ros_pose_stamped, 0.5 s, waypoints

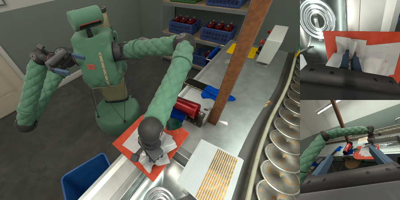R 528 31 1087, 40 91 -10, 91 -41 -9, 110. L 903 340 805, 4 -8 -100, -86 -52 1, 7. Camera 1176 352 1441, -71 3 -71, 10 99 -6
right_pose: {position: {x: 0.5278, y: 0.0311, z: 1.0873}, orientation: {x: -0.639, y: -0.374, z: -0.546, w: 0.393}}
right_gripper: {position: 0.1100}
left_pose: {position: {x: 0.9027, y: 0.3401, z: 0.8045}, orientation: {x: 0.870, y: -0.491, z: 0.036, w: 0.023}}
left_gripper: {position: 0.0074}

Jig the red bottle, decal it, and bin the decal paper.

right_pose: {position: {x: 0.5287, y: 0.0321, z: 1.0868}, orientation: {x: -0.639, y: -0.374, z: -0.546, w: 0.393}}
left_pose: {position: {x: 0.9034, y: 0.3414, z: 0.8042}, orientation: {x: 0.870, y: -0.491, z: 0.038, w: 0.022}}
left_gripper: {position: 0.0123}
